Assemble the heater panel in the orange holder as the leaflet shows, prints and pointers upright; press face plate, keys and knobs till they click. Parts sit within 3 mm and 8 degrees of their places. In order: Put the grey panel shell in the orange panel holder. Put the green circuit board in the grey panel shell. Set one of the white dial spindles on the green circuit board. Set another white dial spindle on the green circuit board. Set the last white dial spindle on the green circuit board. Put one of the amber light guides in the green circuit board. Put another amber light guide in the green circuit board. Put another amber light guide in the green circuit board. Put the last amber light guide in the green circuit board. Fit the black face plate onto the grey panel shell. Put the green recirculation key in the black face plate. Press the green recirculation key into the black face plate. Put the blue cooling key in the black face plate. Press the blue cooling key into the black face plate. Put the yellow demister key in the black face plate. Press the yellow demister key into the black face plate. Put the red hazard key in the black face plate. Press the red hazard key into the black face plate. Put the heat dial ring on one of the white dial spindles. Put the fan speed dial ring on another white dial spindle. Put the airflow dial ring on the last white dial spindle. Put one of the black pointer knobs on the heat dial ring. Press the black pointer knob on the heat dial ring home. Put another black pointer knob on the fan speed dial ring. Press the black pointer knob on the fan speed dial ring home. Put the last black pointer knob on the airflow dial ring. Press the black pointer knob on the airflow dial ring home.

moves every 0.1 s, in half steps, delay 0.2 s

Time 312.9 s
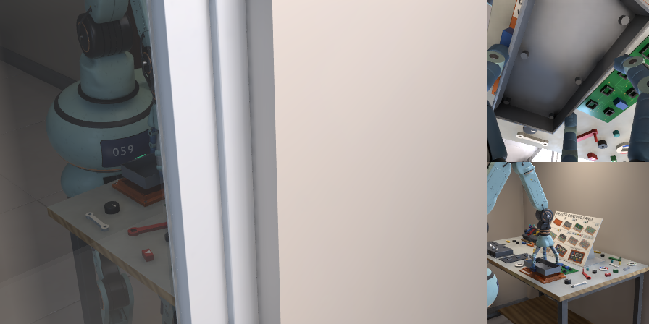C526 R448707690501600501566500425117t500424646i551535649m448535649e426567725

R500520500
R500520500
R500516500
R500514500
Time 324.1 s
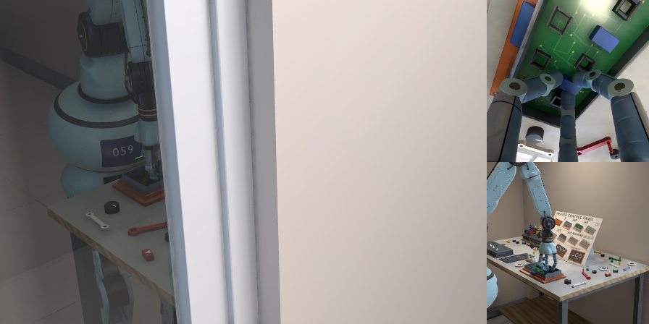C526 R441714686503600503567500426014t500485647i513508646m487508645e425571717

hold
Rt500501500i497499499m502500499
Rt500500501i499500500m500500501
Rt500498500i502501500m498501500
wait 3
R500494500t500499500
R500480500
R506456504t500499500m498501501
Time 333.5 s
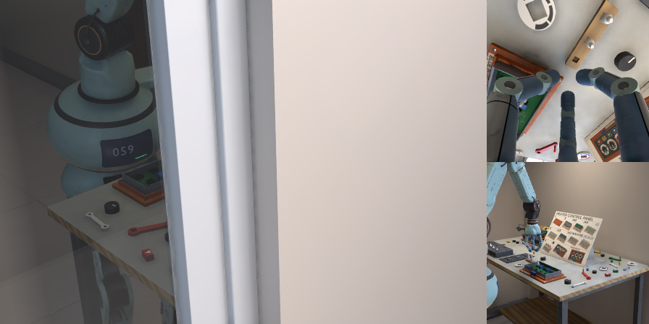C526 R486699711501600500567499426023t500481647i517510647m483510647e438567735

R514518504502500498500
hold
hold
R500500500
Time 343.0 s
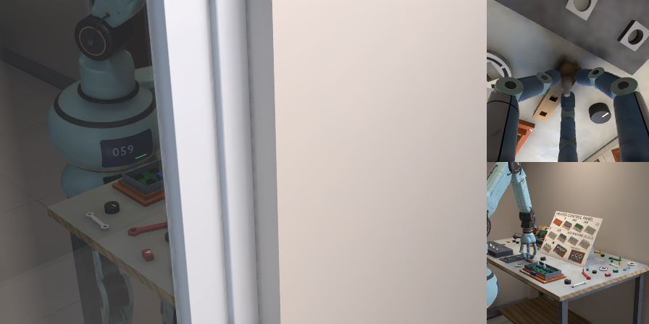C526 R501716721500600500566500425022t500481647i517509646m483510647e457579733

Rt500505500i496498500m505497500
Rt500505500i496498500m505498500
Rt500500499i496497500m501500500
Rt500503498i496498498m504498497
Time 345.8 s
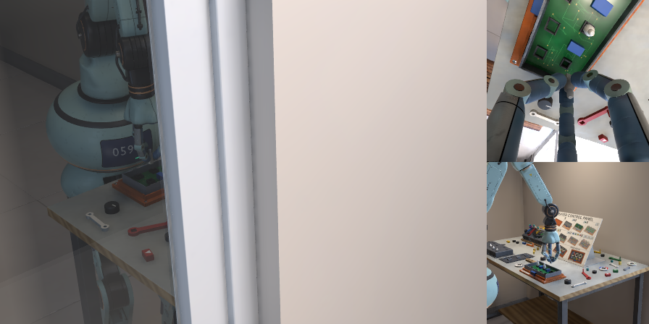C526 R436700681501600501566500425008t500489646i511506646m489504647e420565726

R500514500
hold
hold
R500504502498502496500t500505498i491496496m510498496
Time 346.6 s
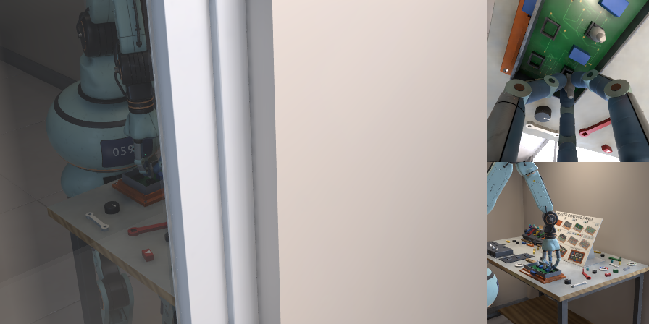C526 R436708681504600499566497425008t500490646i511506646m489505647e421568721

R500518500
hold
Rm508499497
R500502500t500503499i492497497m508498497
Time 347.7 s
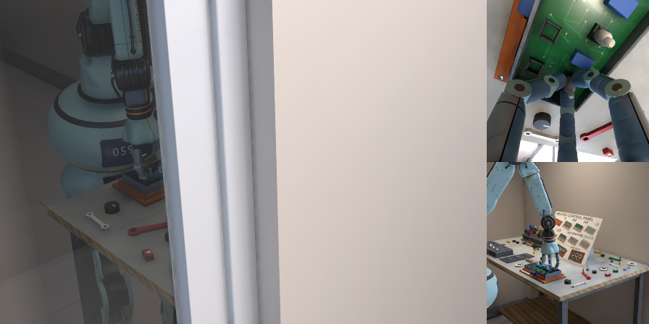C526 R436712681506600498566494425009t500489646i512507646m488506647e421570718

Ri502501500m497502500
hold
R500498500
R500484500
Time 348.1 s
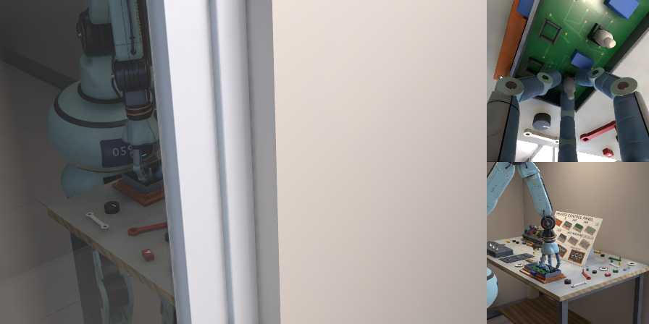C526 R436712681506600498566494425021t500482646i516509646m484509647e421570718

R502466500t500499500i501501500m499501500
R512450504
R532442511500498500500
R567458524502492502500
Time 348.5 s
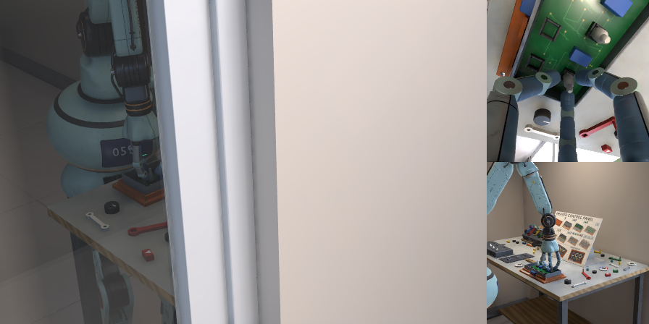C526 R436708681506600498566494425022t500481646i516509646m483509647e420568721

R601478534502488502500
R619490538500488502500
R625496542500488500500
R623500544502488500500
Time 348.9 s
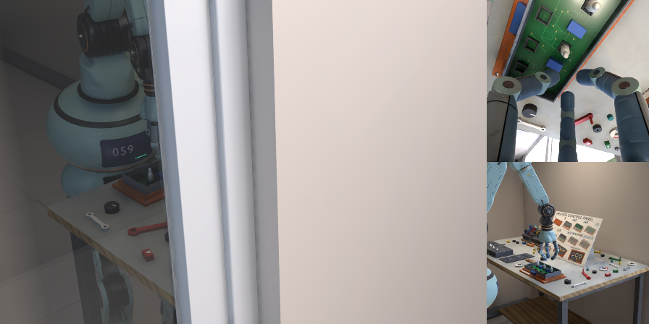C526 R449699686505600498569495428024t500480646i517510646m482510647e422564730

R619502542502488500500
R623502542502486500500
R623504542502486500500
R625504542502488500500
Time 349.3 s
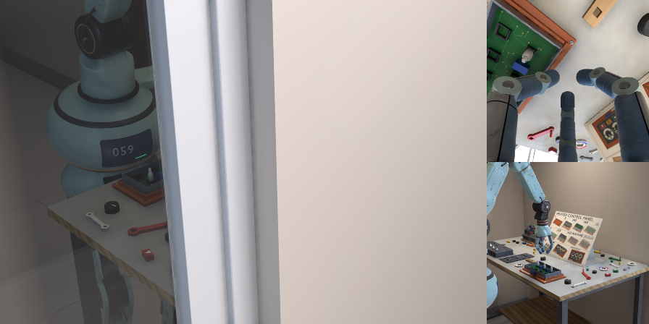C526 R476698695503600498576496435024t500480646i517510646m482510647e432567731

R623506542502488500500
R619508542502486500500
R621510544502486500500
R621512542502488500500
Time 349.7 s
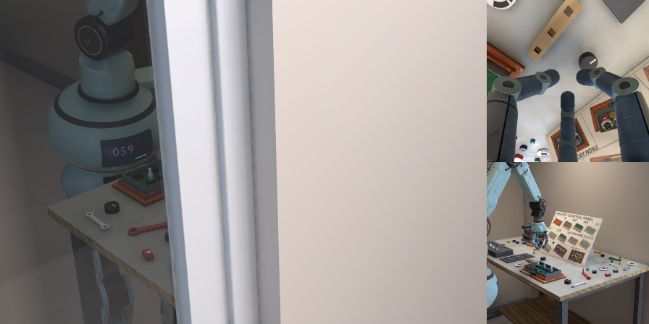C526 R502699705502600499582498442024t500480646i517510646m482510647e447573732

R615516540500488500500
R599518534500490500500
R579518527502492500500
R551518518502494498500
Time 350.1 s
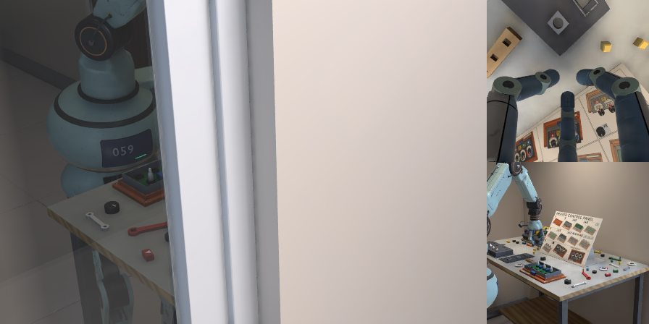C526 R528701714500600500587500451024t500480646i517510646m482510647e463583734

R528516509500496498500
R510510502
hold
hold
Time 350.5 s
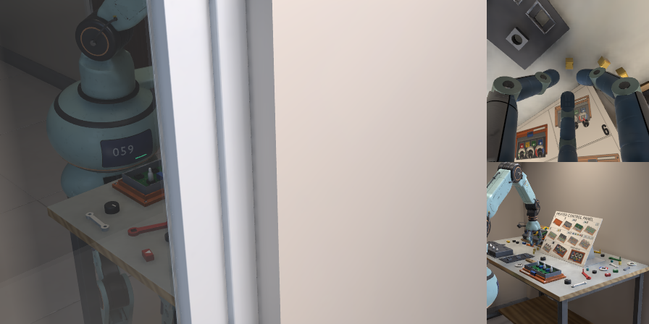C526 R540705719500600500589500455024t500480646i517510646m482510647e471592736

R500500500
R500502500
R500514500
R500528500
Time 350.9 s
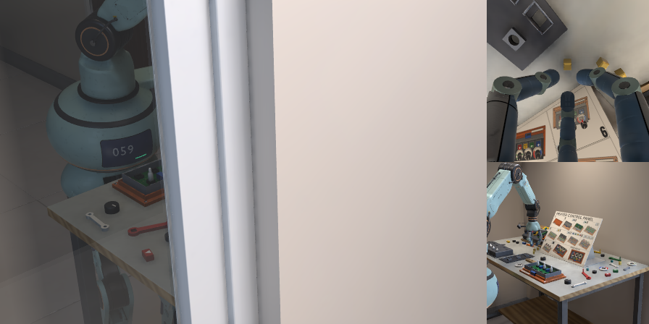C526 R540706719500600500589500455024t500480646i517510646m482510647e471592736

R500542500
R500548500
R502538500500498500500
R500526500
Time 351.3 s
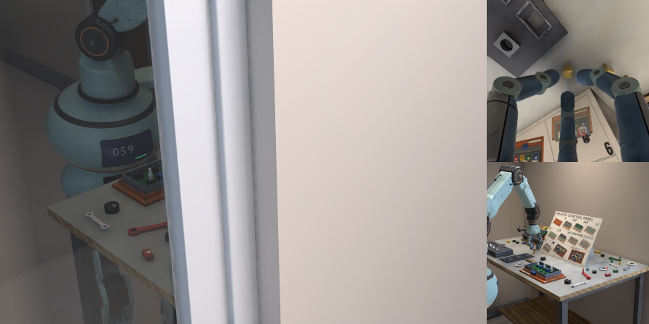C526 R540713719500600500589500455024t500480646i517510646m482510647e473595735

R500512500
R500504500
hold
Rt500504500i496498500m504498500
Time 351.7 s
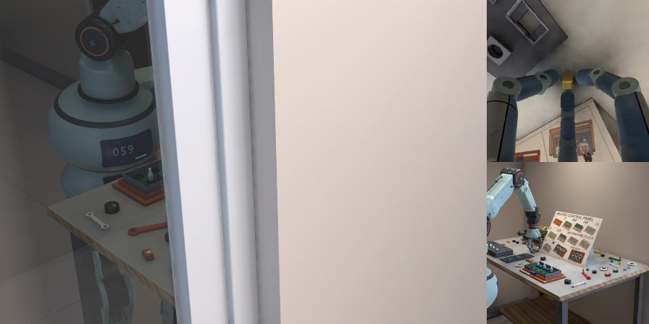C526 R540718719500600500590500456024t500480646i517510646m482510647e476598734

hold
Rt500504500i496498500m504498500
Rt500504500i496497500m505498500
Rt500504500i496497500m504498500
Rt500502500i498499500m505497500
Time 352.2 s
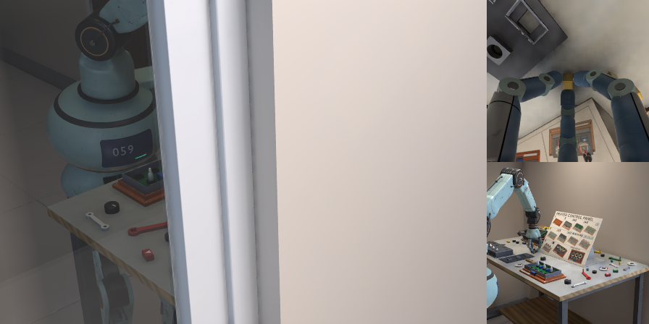C526 R540718719500600500590500456015t500485646i513508646m486508647e476598734

Ri498499499m502499499
Rt500504498i494496496m506496496
hold
Ri495497497m504498497
Ri496497498m504498498
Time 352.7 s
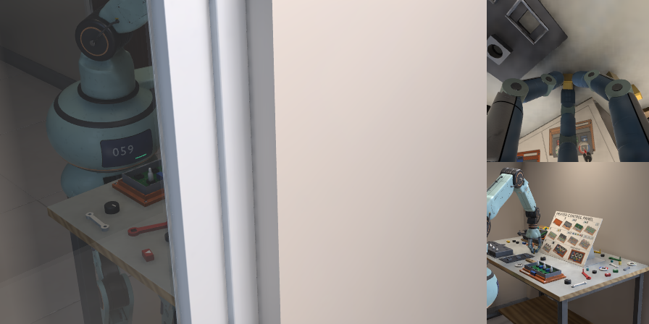C526 R540717719500600500590500455011t500486647i512507647m489507647e476598734

hold
hold
R500484500
R496466500
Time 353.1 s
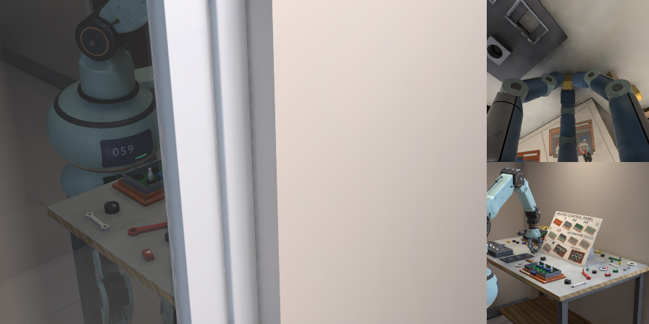C526 R540718719500600500590500455011t500486646i512507646m489506646e476598734

R482442499500496500500
R464428497500492500500
R432436494500486502500
R404452493502478502500t500504498i495496497m505497498
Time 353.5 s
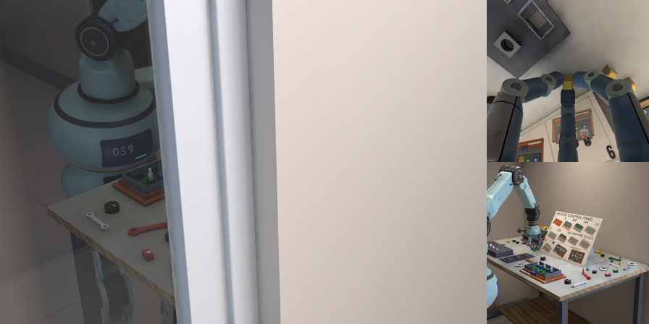C526 R539710719500600500590500457011t500486646i512507646m489506646e472593735

R388468490502474502500t500505498i494495497m506497497
R386480488500474504500
R382486488500474504500t500505497
R384492490502474504500m504498498
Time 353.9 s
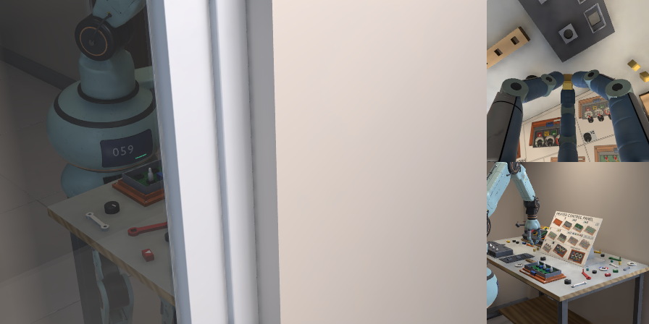C526 R520699717500600501595500470010t500486646i512507646m489506646e457578735

R384494490502474504500
R382494488502474504500
R382494488502474504500
R382496490500474504500
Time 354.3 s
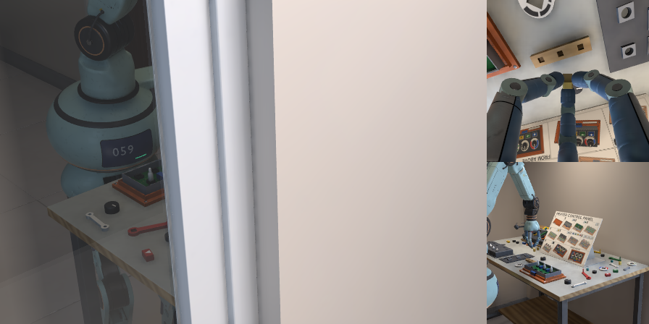C526 R495697714499600501599501490010t500486646i512507646m490506646e442569736

R384496490500474504500
R386500488502474504500
R404514491502478504500i494494496m503498498
R426532493500484504500
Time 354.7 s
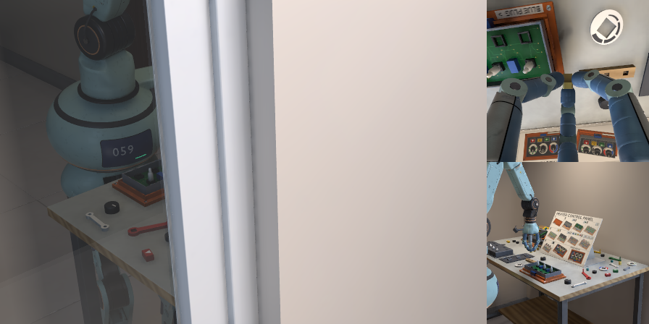C526 R469695712497600501600502510010t500486646i512507646m490506646e427562739

R458546495500490502500
R486550498
R498542500500500502500t500505498i495495497m502499499
R502528500i494494497
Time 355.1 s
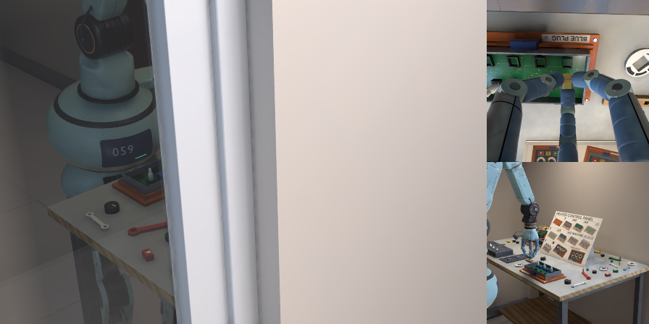C526 R453701710496600502597503522010t500486646i512507646m490506646e424562737

R502514500t500504498i496495497m501500500
hold
hold
Rm501499500
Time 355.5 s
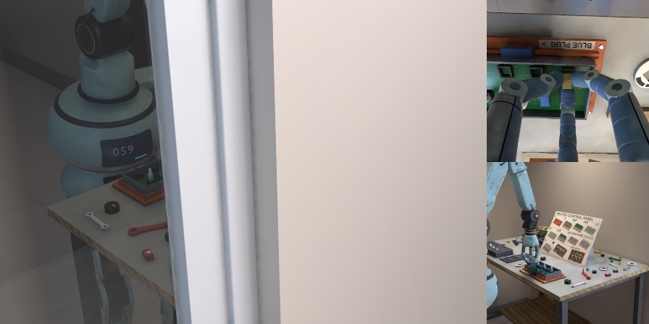C526 R453708710495600502597504522010t500486646i512507646m490506646e429565732

hold
R500504498502502498500
R500506498502502494500
R500510498502502494500
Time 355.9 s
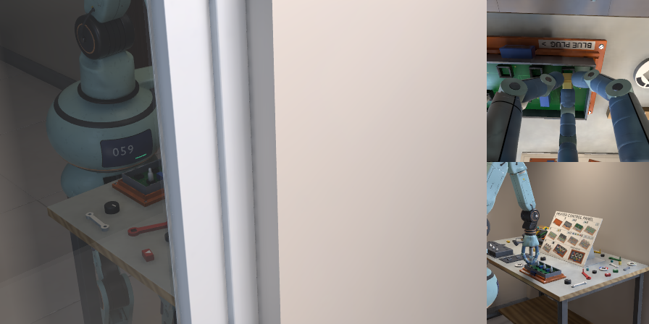C526 R453708710496600502597504522010t500486646i512507646m490506646e429565732

R500514498502502496500
R500514498
R500512500
hold
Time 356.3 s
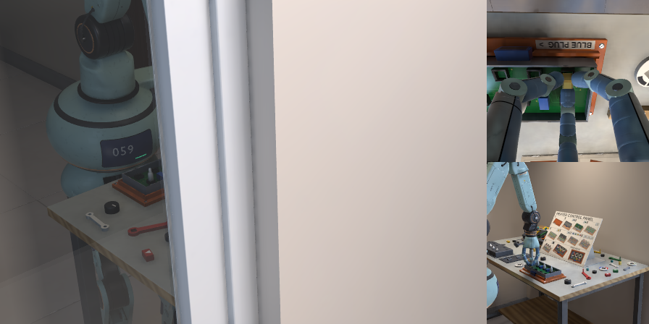C526 R453710710499600504598500521010t500486646i512507646m490506646e430567729

R500502500
hold
hold
Rt500502500i498497499
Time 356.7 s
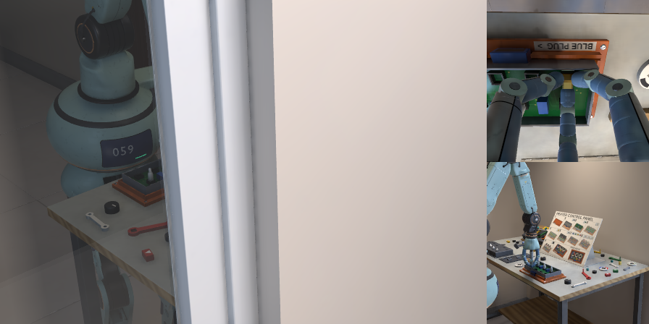C526 R453712709499600504598500521010t500486646i512507646m490506646e431567728

Rt500499500i499500500m500500501
Rt500498500i502501500m498501500
Rt500496500i504502500m496502500
Rt500497500
Rt500499500i502501500
hold
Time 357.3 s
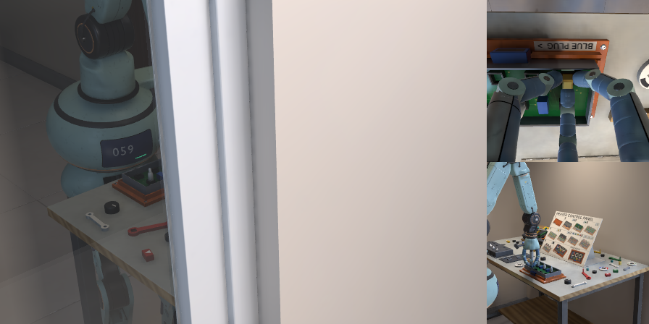C526 R453712709499600504598500521014t500483646i514508646m488507647e431567728

hold
R500492500m497502501
R500474500
R508456500i501500500m497502500
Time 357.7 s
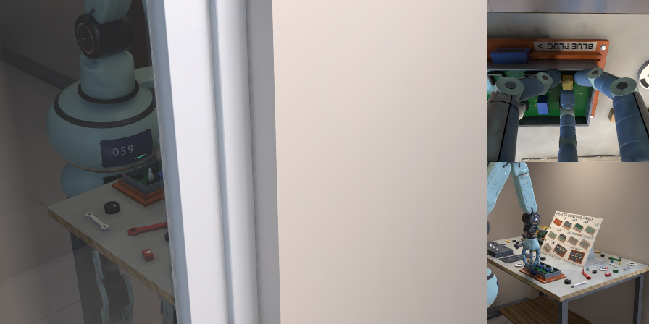C526 R453712710499600504598500521018t500482646i516509646m487507646e431567728

R522442503t500499500i501501500m497502500
R554446506500502500500t500498500
R596468509500504500500i501501500
R624488510500504500500
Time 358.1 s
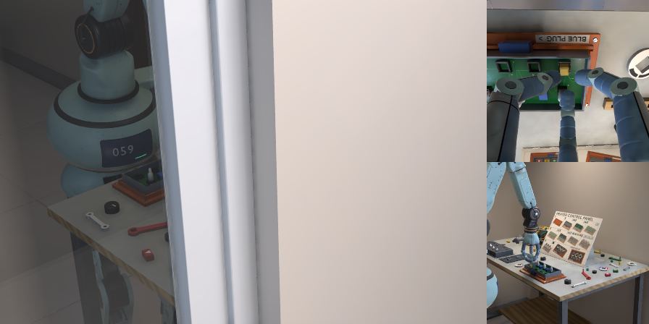C526 R455703710499600504598500520021t500482646i516509646m484509647e426563735

R634496511500504500500
R634498513500504498500
R632500513500504498500
R632502513500504498500
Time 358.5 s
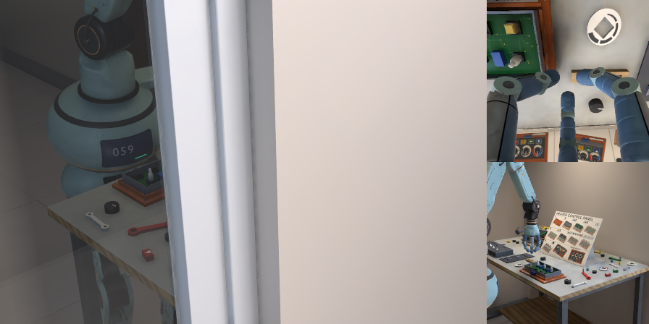C526 R479698712498600503598501518024t500480646i517510646m482510647e435566736

R632504513498504498500
R632506513498504498500
R632508511500504496500
R632512511500506496500
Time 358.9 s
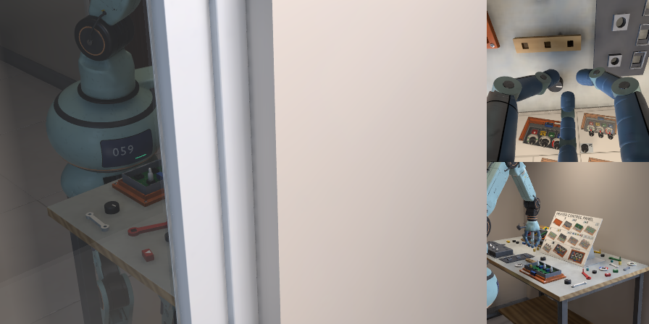C526 R508699715498600502599501515024t500480646i517510646m482510647e451574735

R630514511498506498500
R620516510
R600520510498502498500
R572522507
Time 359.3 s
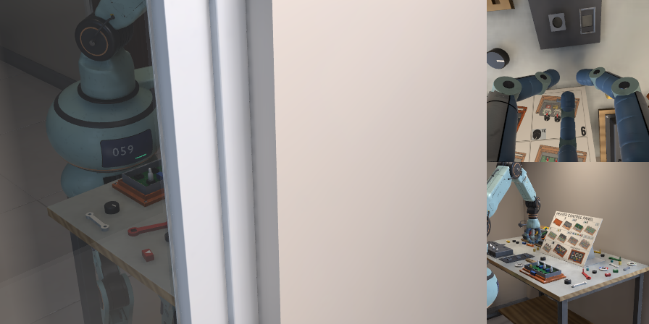C526 R537701718499600501599501511024t500480646i517510646m482510647e468588736

R542520501500502496500
R520514499
hold
R502502500
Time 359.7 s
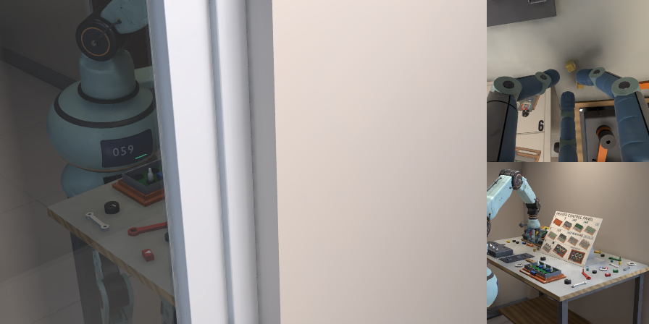C526 R553705720499600501600501509024t500480646i517510646m482510647e479601737

hold
hold
R500514500
R500530500
R498544500500498500500
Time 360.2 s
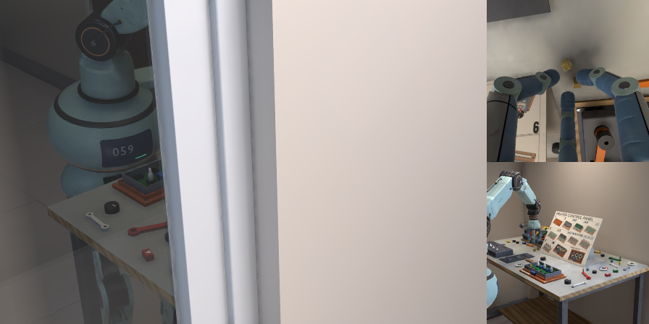C526 R554706720500600501600500509024t500480646i517510646m482510647e479602737

R500548500
R500538500
R500526500
R500514500
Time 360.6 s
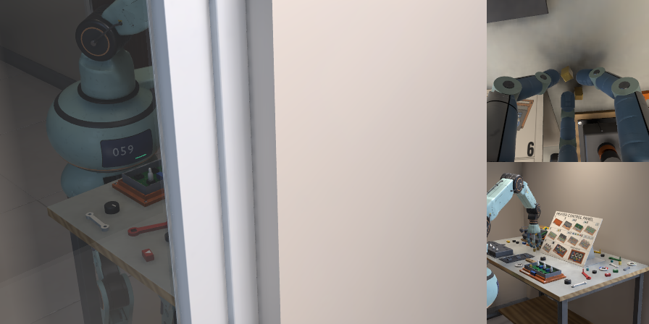C526 R554714720500600501599500510024t500480646i517510646m482510647e481606736

hold
hold
Rt500504500i496498500m505497499
hold
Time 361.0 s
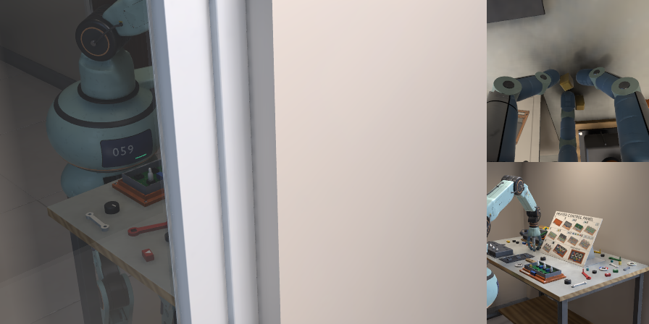C526 R554718720500600501599500510024t500480646i517510646m482510647e482608736

Rt500504500i496498500m505497500
Rt500504500i496497500m504498500
Rt500504500i496497500m504498500
Rt500499500i496497500m499500500
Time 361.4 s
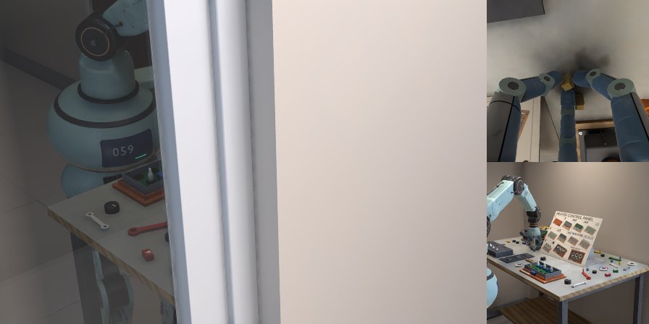C526 R554718720500600501599500510015t500484646i513508646m487508647e482608736

Ri498499500m499500500
Rt500504498i496498497m505496497
Rt500506498i496498497m507496497
Rt500505499i497499498m505497498
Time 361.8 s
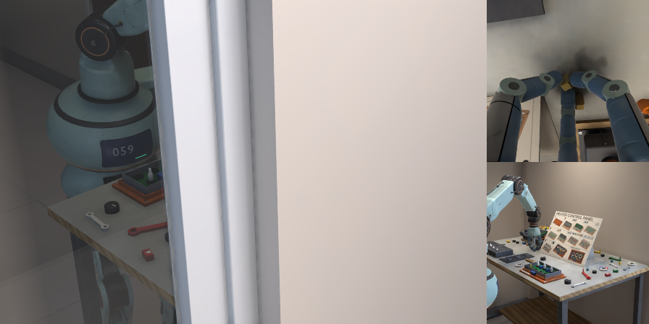C526 R554718720500600501599500510012t500484647i510506647m487508647e482608736

Ri497499499m505496498
hold
hold
R500484500t500504498i497498498m505496497
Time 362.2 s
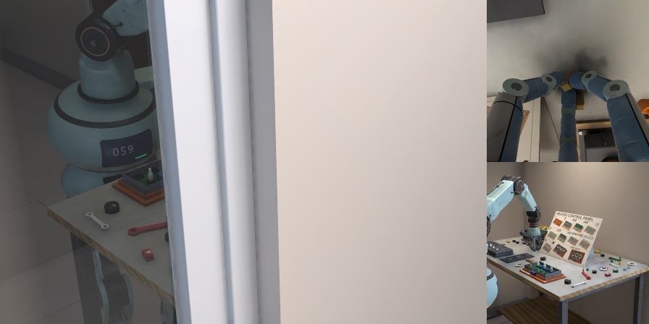C526 R554718720500600501599500510010t500486647i509506646m488508647e482608736

R496464500
R480444497500508500500
R460430495500520502500
R434440490502534502500
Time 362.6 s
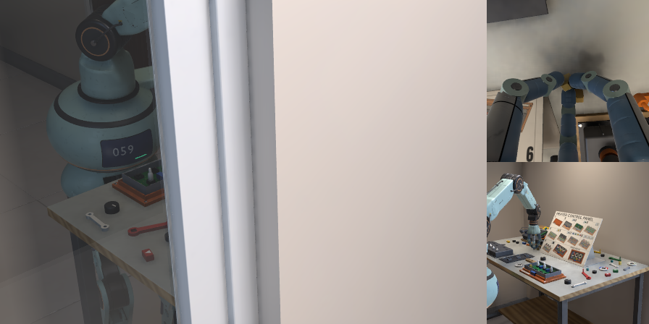C526 R553713720500600501600500509009t500486647i509505646m489508647e481606736

R414456487502546502500
R404470485502552502500t500505498m506495497
R402480485502552504500i496498498m506494496
R400486484502552504500t500506497i495498498m507494496
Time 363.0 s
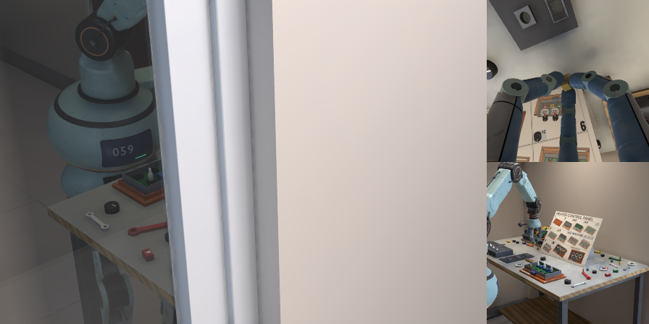C526 R538701718500600501598500481009t500486646i509505646m489508647e470591735

R402490487502552504500
R402492485502552504500
R400494484500552504500t500504498i497498499m506495497
R400496484500552504500i498499499m505495497
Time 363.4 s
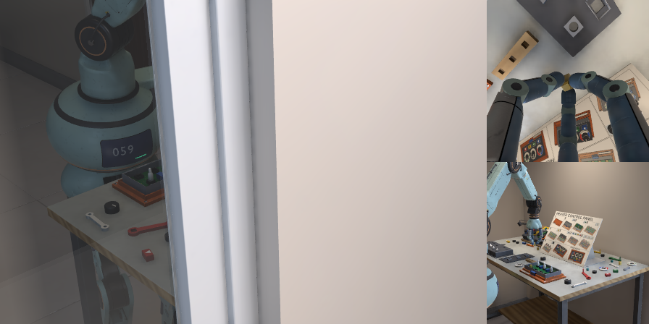C526 R516698714499600503583502445009t500487646i509505646m489507647e457578734

R400496484500552504500
R402496485502550504500
R402496487502550504500t500505498i497498498m506495497
R402496487500552506500t500504498i497499499m505495497
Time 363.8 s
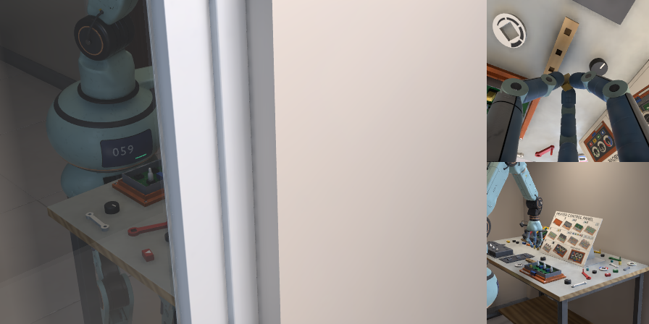C526 R494697710499600503555503416009t500486646i509505646m489507647e444570734

R402496485500552506500t500505498m506495497
R400496484500552504500i496498498m506494496
R402496485500552504500m507494496
R402498485500552506500
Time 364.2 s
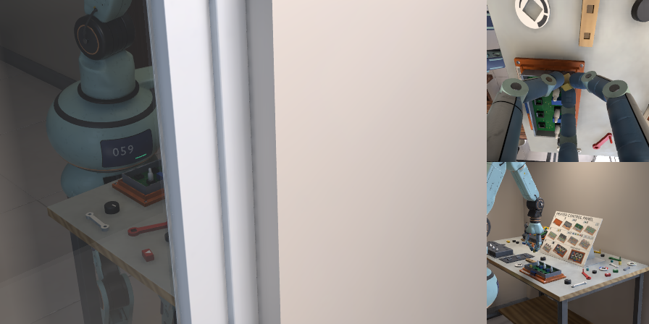C526 R473696707497600505518505402009t500486646i509506646m489508647e432565735

R406502485500550506500t500506497
R414516487498544506500
R432528490498534506500
R462542493500520504500
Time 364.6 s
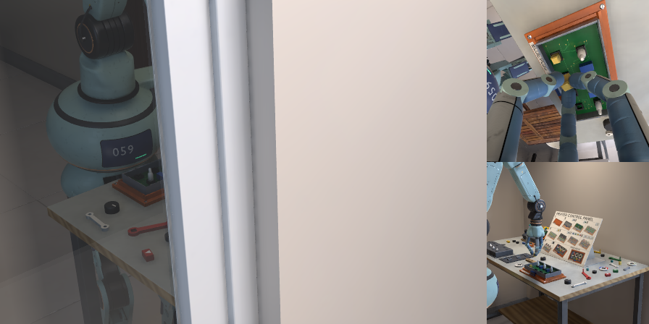C526 R452696703497600506479505402009t500486646i509505646m489507647e422562737

R488550496
R498544500t500505498i497499499m506495497
R500530502i496499498m506494496
R500516500i497499499
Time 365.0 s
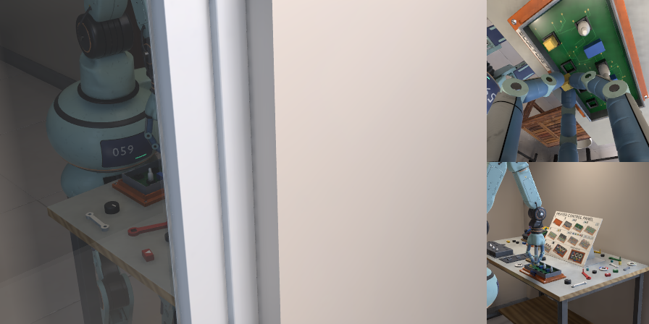C526 R445705702495600506467504406009t500487646i509505646m489507647e424564731

Rt500504498i498499499m505495497
R500500500
hold
R500502500
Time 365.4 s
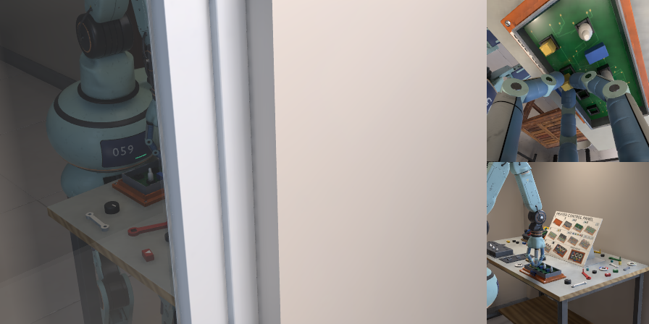C526 R445708702495600506467504406009t500486646i509505646m489507647e426566728

R500506500496502498500
R500512500494504496500
R500516500
R500518500
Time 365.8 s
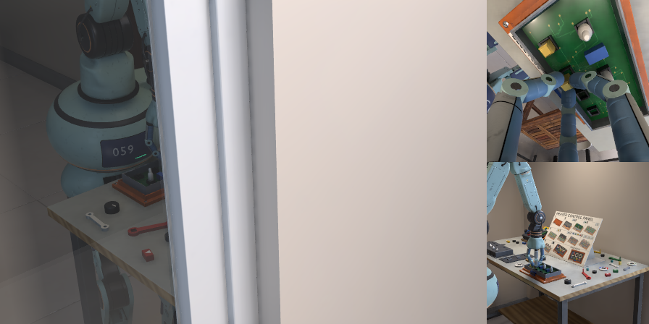C526 R445709702496600504466503406009t500486646i509505646m489507647e427566728

hold
R500504500
hold
hold
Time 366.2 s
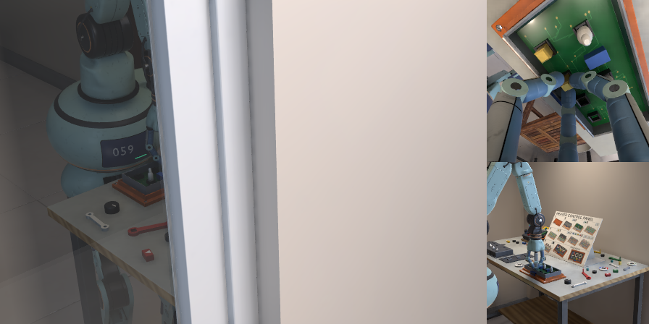C526 R445712702497600503465502406009t500486646i509505646m489507647e428568725

Rt500503499i498499499m504496498
Rt500501500i499500500m501499500
Rt500499500i501501500m499501500
Rt500497500i503502500m497502500
Rt500495500i504502500m496502500
